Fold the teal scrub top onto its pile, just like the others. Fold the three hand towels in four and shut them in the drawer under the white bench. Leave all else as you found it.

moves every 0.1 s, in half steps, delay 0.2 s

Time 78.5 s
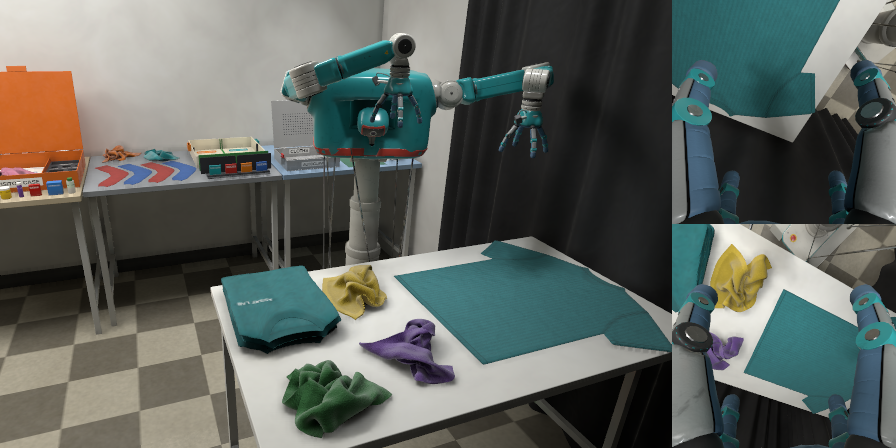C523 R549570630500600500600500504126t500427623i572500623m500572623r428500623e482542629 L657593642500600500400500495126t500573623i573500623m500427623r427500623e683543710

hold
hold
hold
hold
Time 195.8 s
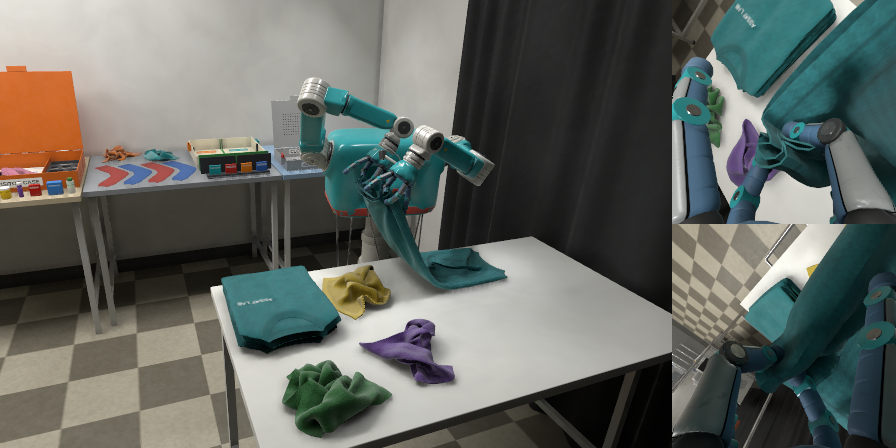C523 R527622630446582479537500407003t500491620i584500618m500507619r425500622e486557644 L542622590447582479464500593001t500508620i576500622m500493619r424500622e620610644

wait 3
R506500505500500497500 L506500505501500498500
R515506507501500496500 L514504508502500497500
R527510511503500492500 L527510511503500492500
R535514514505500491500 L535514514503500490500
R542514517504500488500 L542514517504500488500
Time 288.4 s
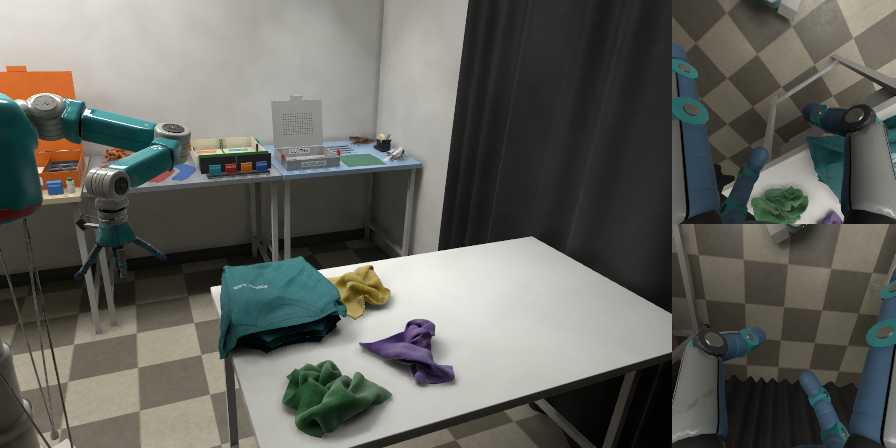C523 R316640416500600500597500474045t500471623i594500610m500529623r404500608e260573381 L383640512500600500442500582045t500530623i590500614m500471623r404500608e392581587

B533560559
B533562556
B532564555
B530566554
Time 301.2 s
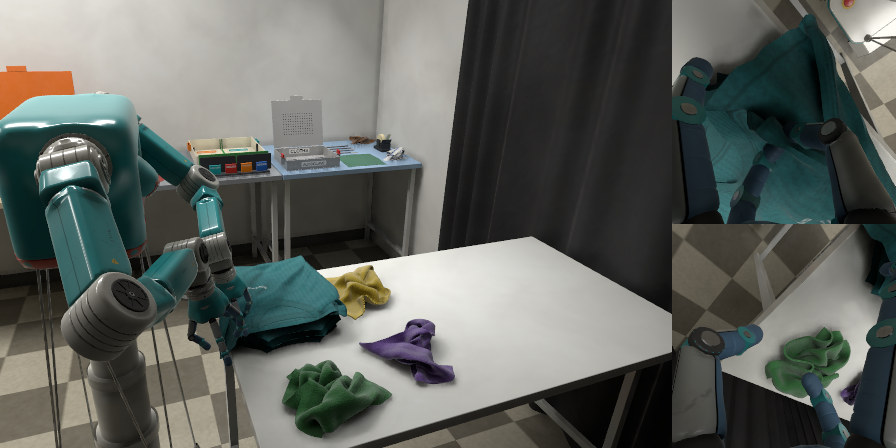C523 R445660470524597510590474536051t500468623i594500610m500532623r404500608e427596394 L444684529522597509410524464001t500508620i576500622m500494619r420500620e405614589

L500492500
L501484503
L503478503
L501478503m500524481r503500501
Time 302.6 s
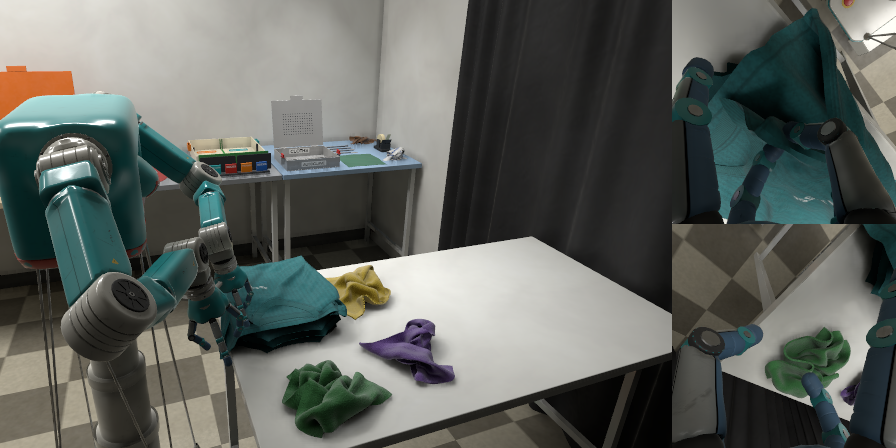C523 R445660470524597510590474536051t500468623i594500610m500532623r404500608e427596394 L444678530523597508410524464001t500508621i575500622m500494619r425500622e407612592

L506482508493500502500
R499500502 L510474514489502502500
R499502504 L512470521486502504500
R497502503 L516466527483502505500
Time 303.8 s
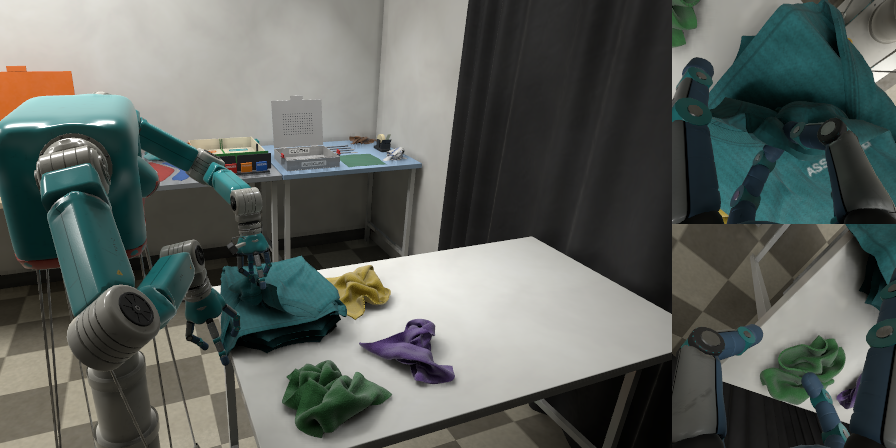C523 R442664476526596510589472536051t500468623i594500610m500532623r404500608e426604398 L455663547512595472407501463000t500508621i575500622m500494619r425500622e403608619

R476516538501500496500 L518486538474502508500
R477518541502500494500 L513490524478502507500
R479520541502500494500 L505496510488502504500
R481522542502500494500 L500498500496500501500
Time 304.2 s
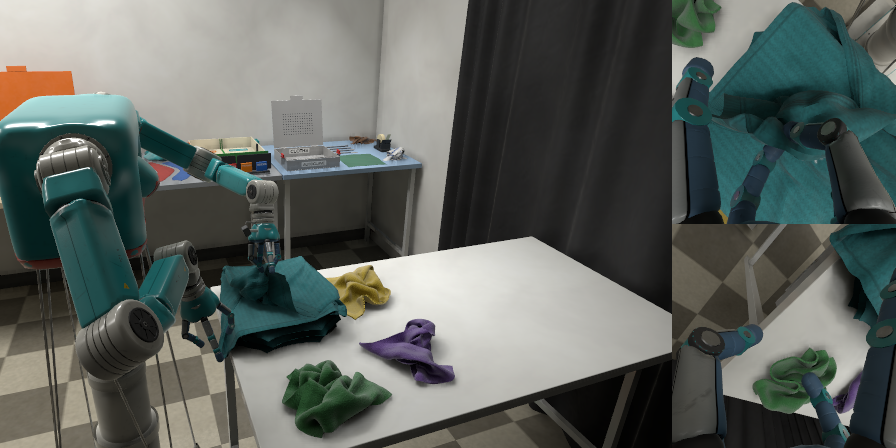C523 R437669485529595512588468535051t500468623i594500610m500532623r404500608e424615405 L459661555506589454407488466000t500508621i575500622m500494619r425500622e400608625

R480522544e495540543
R482522545501500496500e495536543 L498498499500500500500
R484522545502500494500e492536542
R482524545502500494500e487534542
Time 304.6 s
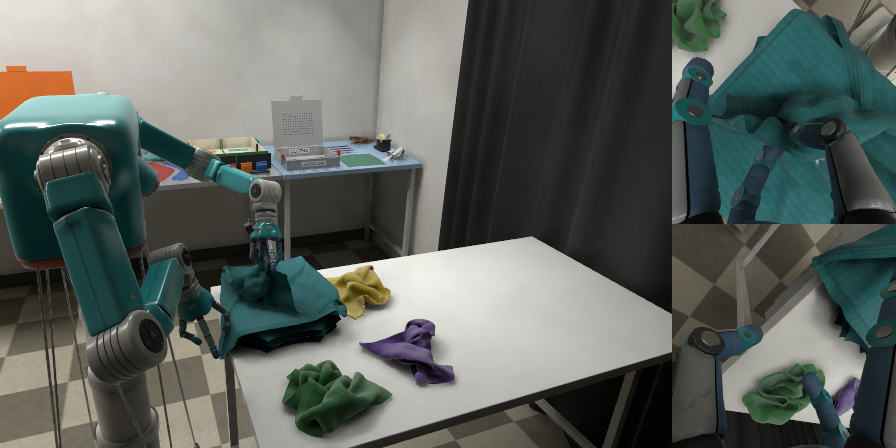C523 R434673493532594512587466535051t500468623i594500610m500532623r404500608e422624415 L459661555506588453407488466000t500508621i575500622m500494619r425500622e399608625

R483524543502500494500e488532540 L498496499
R483522543e488528540
R485522543501500496500e490526541
R486522540501500496500
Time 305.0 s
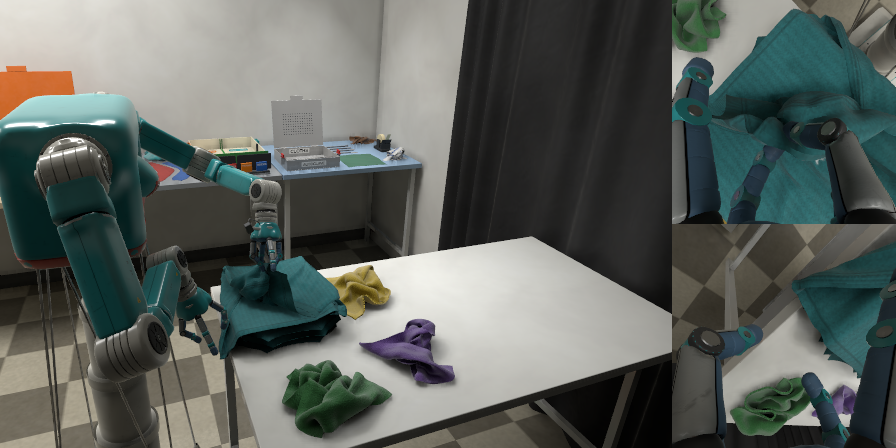C523 R430679504536592513586462534051t500468623i594500610m500532623r404500608e420631424 L459661555506588453407488466000t500508621i575500622m500494619r425500622e399608625

R488520534503500497500
R491512525
R494508517
R497504509
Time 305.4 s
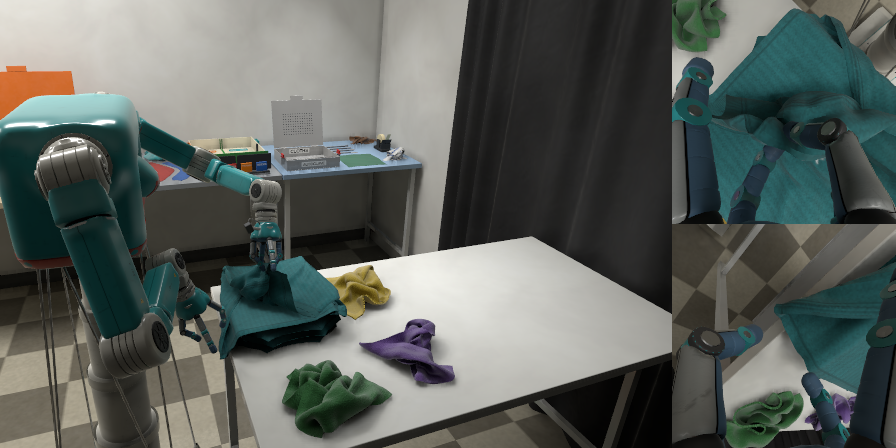C523 R428684510538592515585460534051t500468623i594500610m500532623r404500608e417635431 L459661555506588453407488466000t500508621i575500622m500494619r425500622e399608625

hold
hold
R498496499
R498500499501500498500
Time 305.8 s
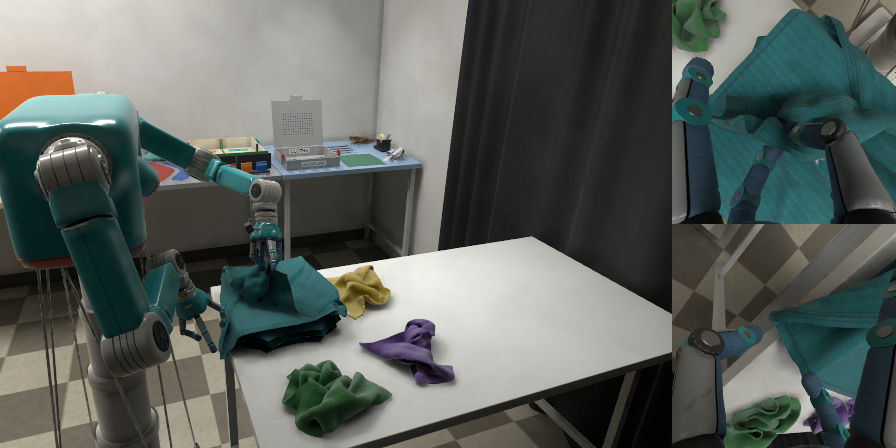C523 R428684511537592515585460534051t500468623i594500610m500532623r404500608e417635432 L459661555506588453407488466000t500508621i575500622m500494619r425500622e399608625

R499512504503500492500
R502526507505500487500
R503532510505500485500
R503534510506500483500
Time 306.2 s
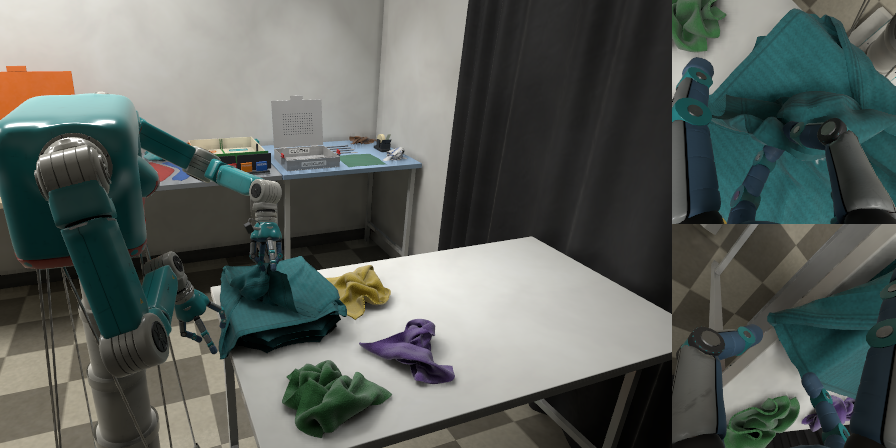C523 R428688512543589517582454533051t500468623i594500610m500532623r404500608e416636432 L459661555506588453407488466000t500508621i575500622m500494619r425500622e399608625

R503532510506500483500e490506505
R501530509507500486500e492506506
R501518504505500491500
hold
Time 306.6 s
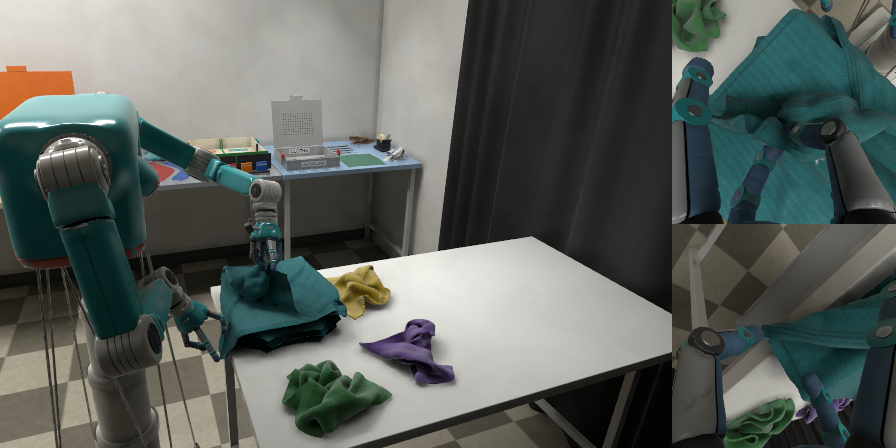C523 R429695514553582521577443530051t500468623i594500610m500532623r404500608e413637433 L459661555506588453407488466000t500508621i575500622m500494619r425500622e399608625

hold
R500498500
hold
R508502503
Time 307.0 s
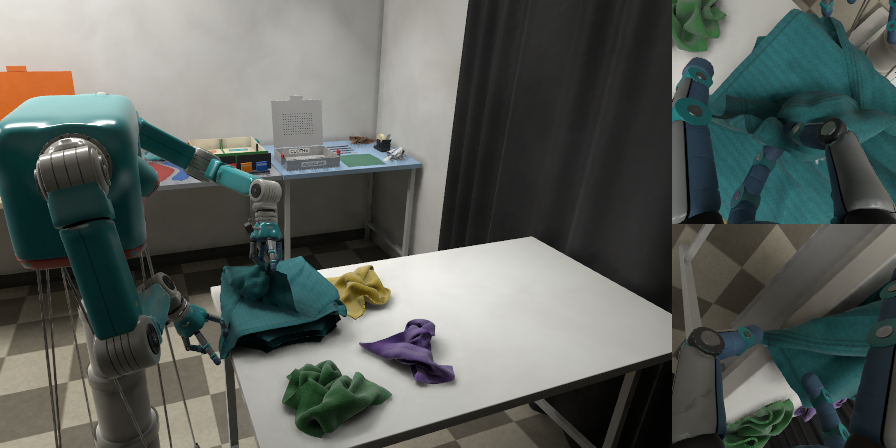C523 R429695514553582521576443530051t500468623i594500610m500532623r404500608e412638433 L459661555506588453407488466000t500508621i575500622m500494619r425500622e399608625

R513508507
R513514507
R509516505
R503518503
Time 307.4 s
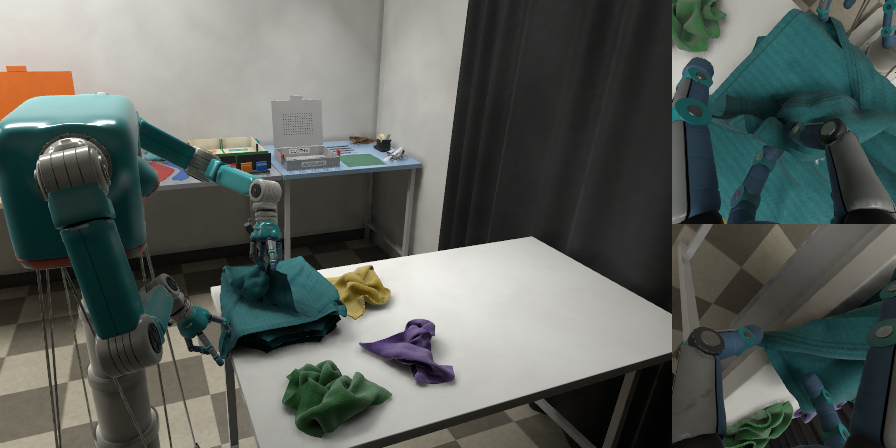C523 R432698515553582521576443530051t500468623i594500610m500532623r404500608e413638434 L459661555506588453407488466000t500508621i575500622m500494619r425500622e399608625

R500518500
R498512499
hold
hold
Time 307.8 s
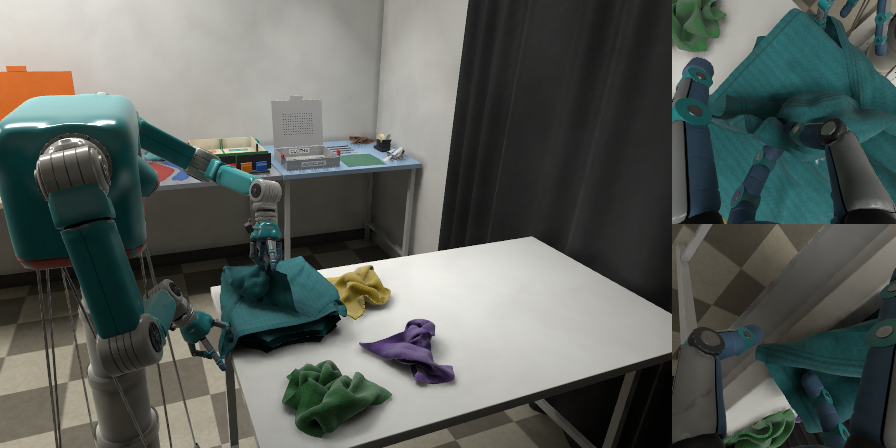C523 R432701516553582521576443530051t500468623i594500610m500532623r404500608e413638436 L459661555506588453407488466000t500508621i575500622m500494619r425500622e399608625

Rt500503500i502500498m500497500
Rt500506498i501500499m500493498r501500501
Rt500503500i502500498m500497500r500500501
Rt500506498i501500499m500492498r501500501
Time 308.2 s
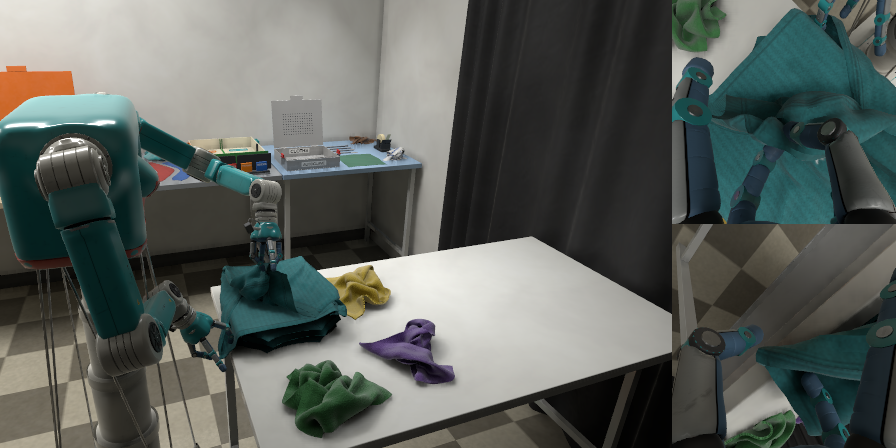C523 R432701516553582521576443530043t500472622i594500611m500528622r404500608e412638436 L459661555506588453407488466000t500508621i575500622m500494619r425500622e399608625

Rt500501501i502500498m500499501r500500499
Rt500504499m500495499r501500500
Rt500509497i500500499m500486495r501500501
Rt500501500i503500497m500497500r498500498
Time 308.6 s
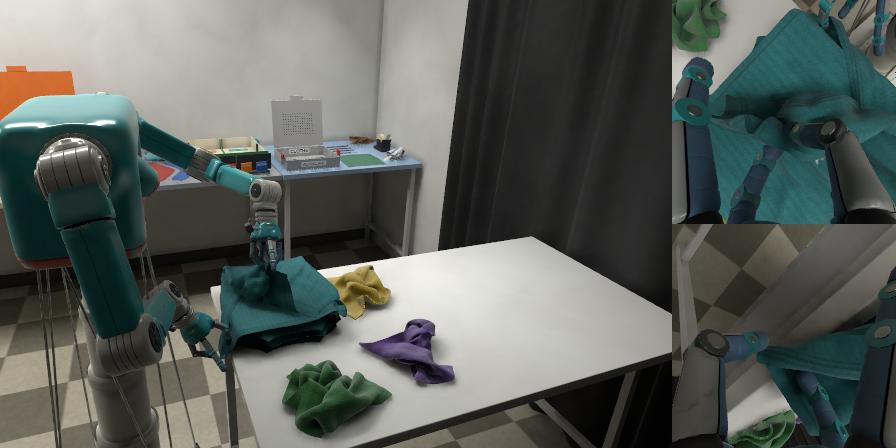C523 R432701516553582521576443530037t500474622i593500611m500525622r406500611e412638436 L459661555506588453407488466000t500508621i575500622m500494619r425500622e399608625

Rt500505499i501500499m500492498r499500499
Rt500497502i504500496m500504503r497500497
Rt500504499i503500498m500495498r498500499
Rt500497501i504500496m500503502r496500496
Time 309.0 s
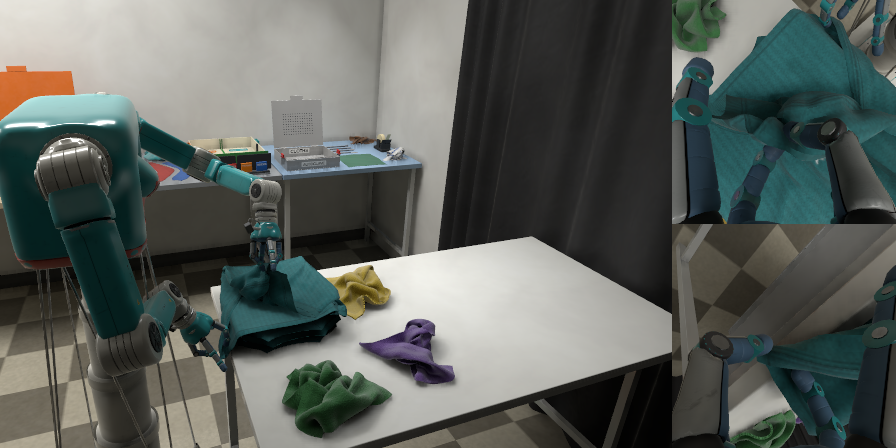C523 R432701516553582521576443530025t500479621i592500612m500517621r408500612e412638436 L459661555506588453407488466000t500508621i575500622m500494619r425500622e399608625

Rt500506498i503500498m500492497r498500498
Rt500499502i503500497m500504503r497500497
Rt500503500i501500499m500496499r499500500
Rt500498502i501500499m500506503r499500499
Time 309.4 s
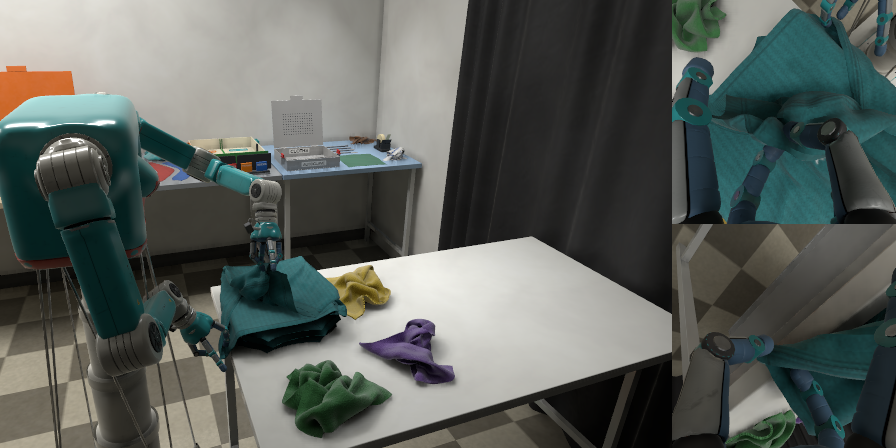C523 R432701516553582521576443530020t500481621i595500610m500515621r405500609e412638436 L459661555506588453407488466000t500508621i575500622m500494619r425500622e399608625

Rt500502501i501500499m500501501
Rt500502499i501500500m500497499
Rt500502500m500500501
Rt500504499i499500501m500494498r498500498
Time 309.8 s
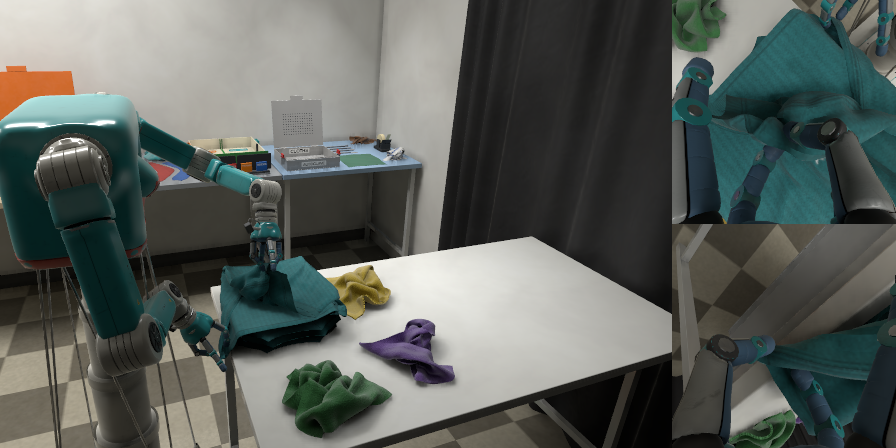C523 R432701516553582521576443530023t500482623i596500608m500518622r407500611e412638436 L459661555506588453407488466000t500508621i575500622m500494619r425500622e399608625

Rt500501501i499500500m500499501r497500497
Rt500503499m500495498
Rt500510495i499500500m500486492r499500499
Rt500501499i503500498m500498499r496500497
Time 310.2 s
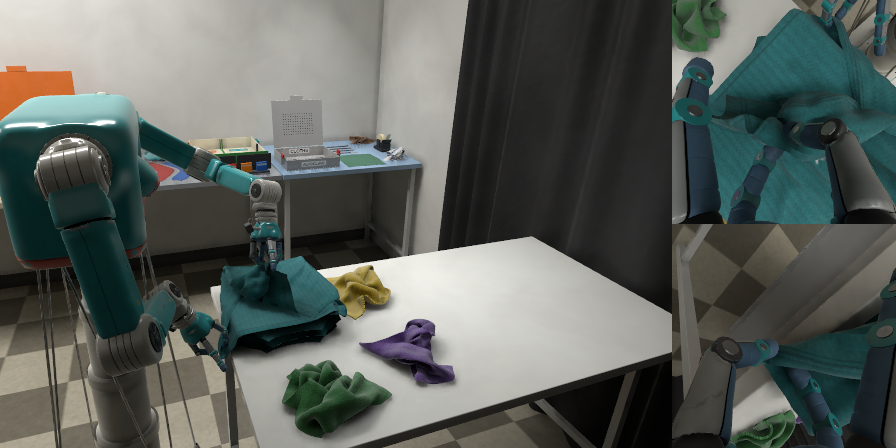C523 R432701516553582521576443530017t500484622i593500611m500514622r408500612e412638436 L459661555506588453407488466000t500508621i575500622m500494619r425500622e399608625

Rt500504498i502500499m500494497r498500498
Rt500506497i499500500m500492496r501500500
Rt500511494i496500503m500486491r504500503
Rt500515491i495500504m500480486r504500503
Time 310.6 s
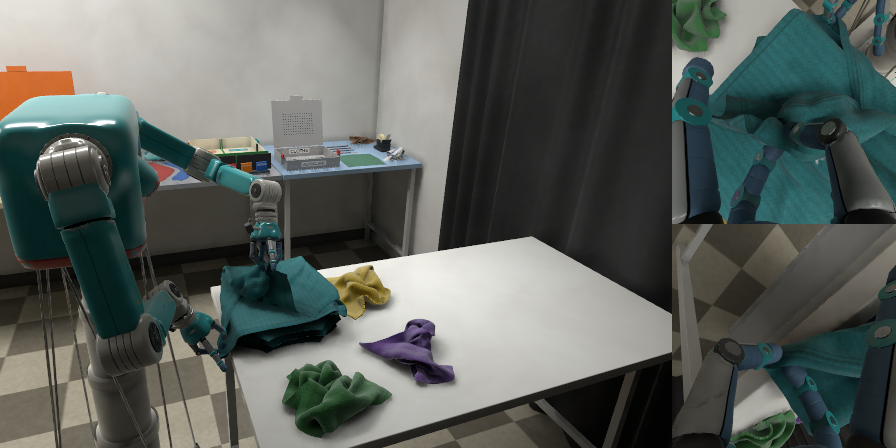C523 R432701516553582521576443530000t500491619i592500612m500505617r410500614e412638436 L459661555506588453407488466000t500508621i575500622m500494619r425500622e399608625

Rt500514491i494500504m500480485r502500502
Rt500515491i494500504r501500501
Rt500515490i494500504m500479484r501500500
Ri494500503
